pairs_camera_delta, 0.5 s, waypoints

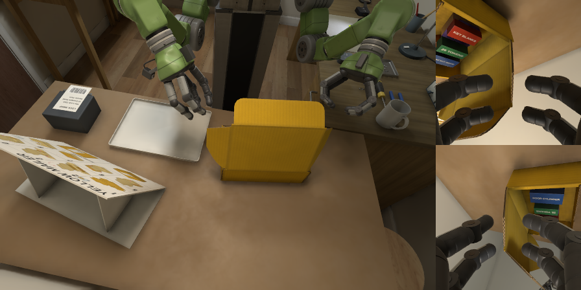R -46 -91 558, 46 80 40, 30 -56 77, 30, tips 19 -23 146, 18 23 147, -18 23 147, -18 -23 147. L 311 -88 597, -41 89 20, 72 45 -52, 30, tips 19 23 130, 18 -23 131, -18 -23 131, -18 23 131. Base. Camera 642, 6 -56 -82

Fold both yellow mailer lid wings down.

R: position x=+32 y=+44 z=+12 rotation rx=+3.3 ry=+1.1 rz=+0.8 thumb thumb_x=+0 thumb_y=+0 thumb_z=+0 index index_x=+0 index_y=+0 index_z=+0 middle middle_x=+0 middle_y=-1 middle_z=+0 ring ring_x=+0 ring_y=+0 ring_z=+0 | L: position x=-23 y=+55 z=+4 rotation rx=+2.6 ry=+0.5 rz=+0.7 grip=+1 thumb thumb_x=+0 thumb_y=+0 thumb_z=+0 index index_x=+0 index_y=-1 index_z=-1 middle middle_x=+0 middle_y=-1 middle_z=-1 ring ring_x=+0 ring_y=+0 ring_z=+0 | base forward=+0 left=+0 turn_left=+0.0
